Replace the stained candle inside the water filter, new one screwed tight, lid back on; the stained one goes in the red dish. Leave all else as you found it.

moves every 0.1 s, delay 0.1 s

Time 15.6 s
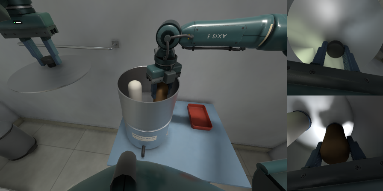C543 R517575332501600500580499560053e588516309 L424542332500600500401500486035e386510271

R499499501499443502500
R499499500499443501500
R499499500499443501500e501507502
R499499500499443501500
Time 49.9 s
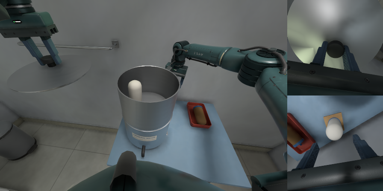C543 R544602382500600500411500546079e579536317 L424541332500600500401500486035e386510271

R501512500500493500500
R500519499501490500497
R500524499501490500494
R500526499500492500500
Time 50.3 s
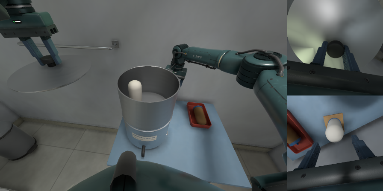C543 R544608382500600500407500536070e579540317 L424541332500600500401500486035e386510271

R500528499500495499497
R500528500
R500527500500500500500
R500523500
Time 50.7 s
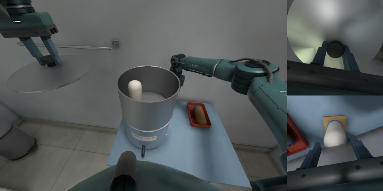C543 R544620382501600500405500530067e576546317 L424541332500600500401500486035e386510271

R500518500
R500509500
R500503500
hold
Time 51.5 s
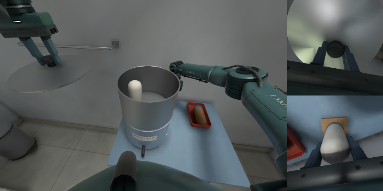C543 R544626382500600500405500530053e575549317 L424541332500600500401500486035e386510271

R500500500500500500490
R500500500500500500490
R500500500500500500490
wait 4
R500489500
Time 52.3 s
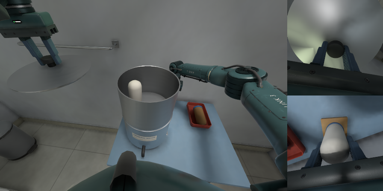C543 R544626382501600500405501530053e575549317 L424541332500600500401500486035e386510271

R501477500
R501465499501497500500
R502457498500495500500e511474498
R502449496500492500500
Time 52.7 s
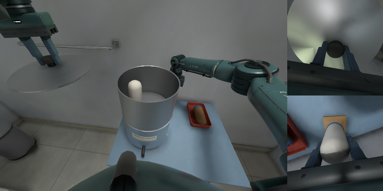C543 R544613381501600500403500526053e579542317 L424541332500600500401500486035e386510271

R502441495500490500500
R501439493500490500500
R500438492500490500500
R498438490500489500500
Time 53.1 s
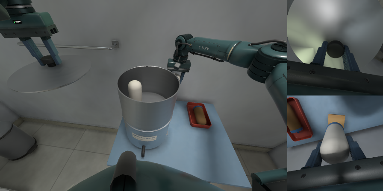C543 R545591379500600501401500514053e582532315 L424542332500600500401500486035e386510271

R497439488499489500500
R495438486500490500500
R492439485500490500500e497471492
R489441482500490500500e494471493
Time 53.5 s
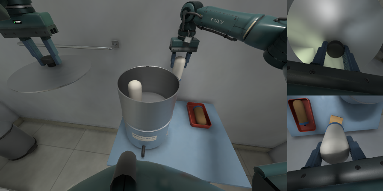C543 R543564374500600501400500498053e584521312 L424542332500600500401500486035e386510271

R486443479500490500500e492473493
R483447475500490500500e493476492
R480450471500490500500e492477492
R475458464500490500500e494476490
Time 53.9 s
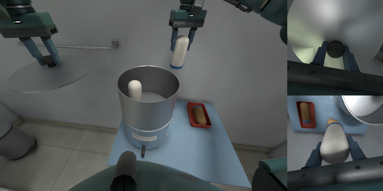C543 R536540364500600501401500483053e581509309 L424542332500600500401500486035e386510271

R471469457500490500500e497475487
R470489453499492500500e503484489
R471509452499493500500e507494493
R477528458499494500500
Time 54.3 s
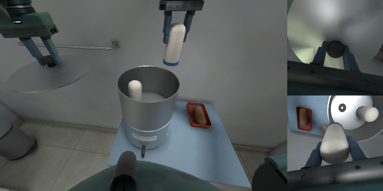C543 R522532343500600501405501468053e581499303 L424542332500600500401500486035e386510271

R483540467500495500500
R489544478499497500500
R494540487499498500500
R497532494
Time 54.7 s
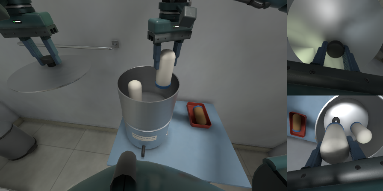C543 R517549333501600500407501463053e585505305 L424541332500600500401500486035e386510271

R499523498500499501500e504507502
R500512499
hold
hold
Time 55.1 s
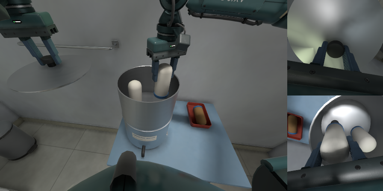C543 R517555332500600500408500462053e586507306 L424541332500600500401500486035e386510271

hold
R500509501500490500500
R500518501500480500500
R500524501500474500500
R500524500500474500500
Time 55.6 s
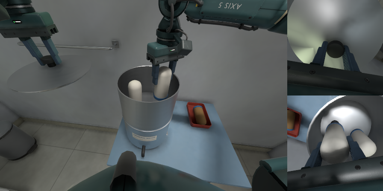C543 R517559332500600500414500448053e587510307 L424542332500600500401500486035e386510271

R500522500500482500500
R500518500500491500500e501506502
R500513500
R500509499500499500500
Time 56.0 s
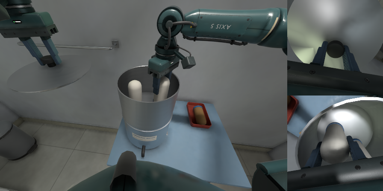C543 R517570332500600500432500427053e588515309 L424542332500600500401500486035e386510271

R500507499
R500506500
R500503500
hold
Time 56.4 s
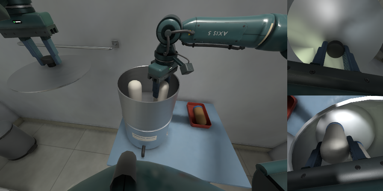C543 R517573332500600500433500426053e588516309 L424542332500600500401500486035e386510271

hold
R500502500500513500500
R500502500500527500500
R500502499500542500500e499494498
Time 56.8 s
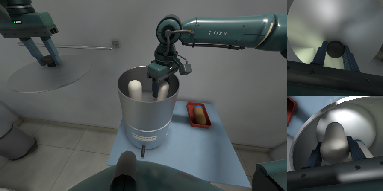C543 R517573332500600500420500440053e588516309 L424542332500600500401500486035e386510271

R500503499500553500500
R500503499500559500500
R500503499500560500500e498490497
R499503499500559500500
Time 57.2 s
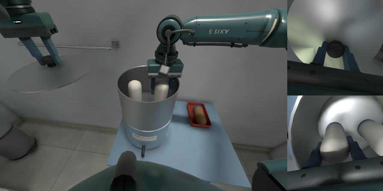C543 R517573332500600500402500518053e587512308 L424542332500600500401500486035e386510271

R499503499499559500500
R499503499499560500500e496490497
R498503499499560500500
R498503499499560500500
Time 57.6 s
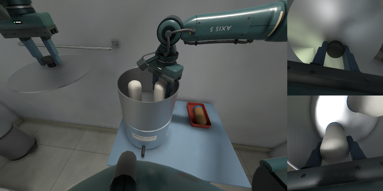C543 R517573332500600501451499587053e587508306 L424542332500600500401500486035e386510271

R498503499499560500500e494488496
R498503500499560500500
R497503500499559500500
R497503501499559500500e492488496
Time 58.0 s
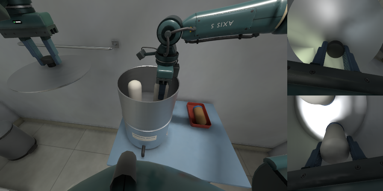C543 R517573332500600501537499593053e585503304 L424541332500600500401500486035e386510271

R497503501499559500500
R498503501499560500500
R498503502499560500500e491486495
R498503502499559500500
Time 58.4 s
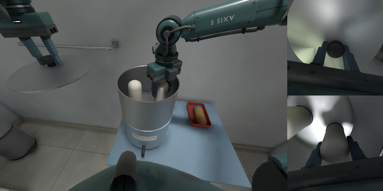C543 R517573332501600501595499532053e582497302 L424541332500600500401500486035e386510271

R498503502500560500500e493491497
R499503502500560500500e496497499
R499503502500561500500e499501501
R500502502500560500500e500502501
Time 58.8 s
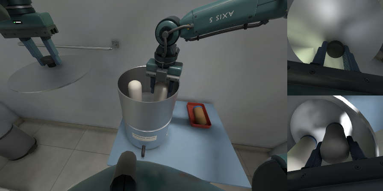C543 R517573332501600500585500447053e580494300 L424542332500600500401500486035e386510271

R500501502500560500500e499499500
R500501502500560500500
R500500502500555500500
R501500501500536500500
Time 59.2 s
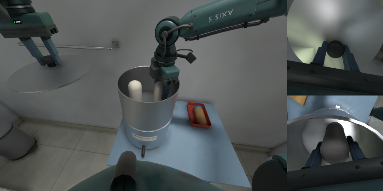C543 R517573332500600500515500401053e578492299 L424542332500600500401500486035e386510271

R501500501
hold
hold
R500499500
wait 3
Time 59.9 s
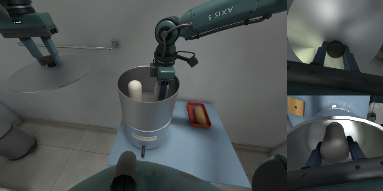C543 R517573332500600500504500400053e578491298 L424542332500600500401500486035e386510271

R501500500500499500511
R501500500500495500500
R501500500500476500500
R500500500500456500500
R500501500500446500500
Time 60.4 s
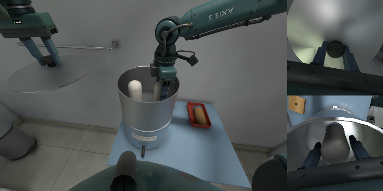C543 R517573332500600500528500404064e580494300 L424542332500600500401500486035e386510271

R500500500500444501500
R500500499500445500500e508512506
R501500499500445500500
R500500500500444500500
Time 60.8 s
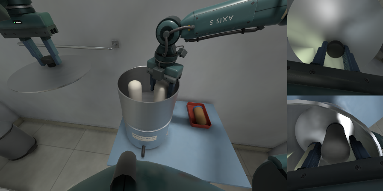C543 R517573332500600500584500446064e583499302 L424542332500600500401500486035e386510271

R500501500500444500500e505512505
R500500500500444500500
R500500500500445500500
R500500500500444501500e504510504
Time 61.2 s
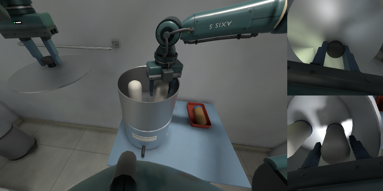C543 R517573332501600500593499537064e585506306 L424542332500600500401500486035e386510271

R500500500500444500500
R500500500500444500500
R500500500500444500500
R500500500500445501500e503508502
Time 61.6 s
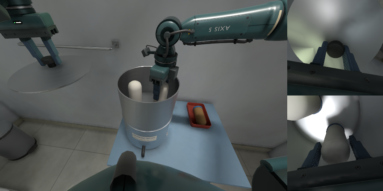C543 R517574332501600500545500590064e586509307 L424542332500600500401500486035e386510271

R501500499500444500500
R500500499500444500500
R500500500500444500500
R500500500500445500500e501507502
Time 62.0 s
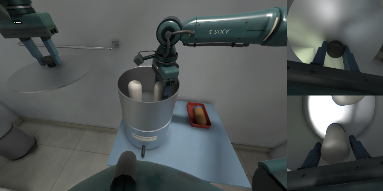C543 R517573332500600500454500589064e588514309 L424542332500600500401500486035e386510271

R500500500500444500500
R500500500500444500500
R501500500500444500500e501507502
R500500500500445500500
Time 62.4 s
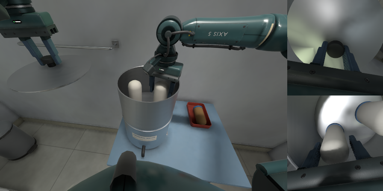C543 R517573332500600500407500536064e588517309 L424541332500600500401500486035e386510271

R500500500500446500500
R500500500500455500500e500505502
R500500500500467500483
R500500500500480500500
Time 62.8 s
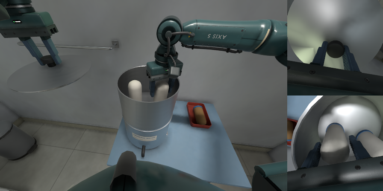C543 R517573332500600500411500455063e588520310 L424542332500600500401500486035e386510271

R500500500500492500500
hold
hold
R500500500500500500493
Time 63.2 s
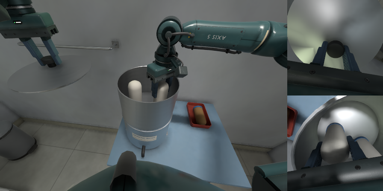C543 R517573332500600500417501445053e588520310 L424542332500600500401500486035e386510271

R500500500500500500504
R500500500500513500500
R500500500500536500500
R500500500500553500500e500491497
R499500500500558500500
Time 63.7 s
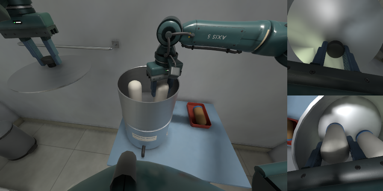C543 R517573332500600500401500487053e588519310 L424542332500600500401500486035e386510271

R499500500500558500500
R499500500500558500500e499490497
R499500500500559500500
R499500500500559500500
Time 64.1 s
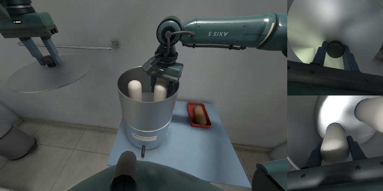C543 R517573332500600500427500568053e588515309 L424542332500600500401500486035e386510271

R499500500500559500500
R499500500500558500500e498490497
R499500500500557500500
R499500500500559500500
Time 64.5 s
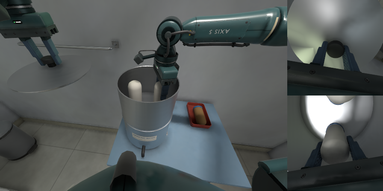C543 R517574332500600500505500600053e587511307 L424542332500600500401500486035e386510271

R499500500500558500500e496489496
R499500500500558500500
R499500500500559500500
R499500500500558500500e495488496
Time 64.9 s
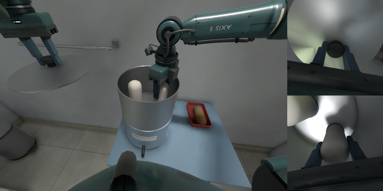C543 R517573332500600501580500560053e586507306 L424541332500600500401500486035e386510271

R499500500500558500500
R499501500500558500500
R499501500500558500500e494487495
R499501500500558500500
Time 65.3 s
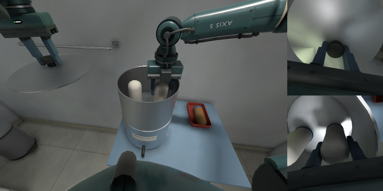C543 R517574332500600501598500478053e584501304 L424542332500600500401500486035e386510271

R499501500500559500500
R499501500500558500500e491485493
R499501500500558500500
R499501500500559500500
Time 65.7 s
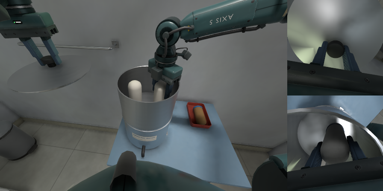C543 R517574332500600500555500416053e582497301 L424542332500600500401500486035e386510271

R499501500500545500511
R499501500500521500500
R500500500500491500500
R501500500500465500500
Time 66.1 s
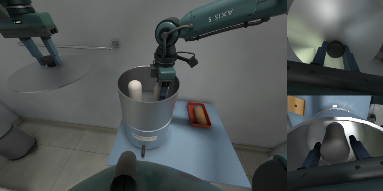C543 R517574332500600500509500400064e579492299 L424542332500600500401500486035e386510271

R501500500500449500500
R500500500500445500500e507512506
R500500500500444500500
R500500500500444500500
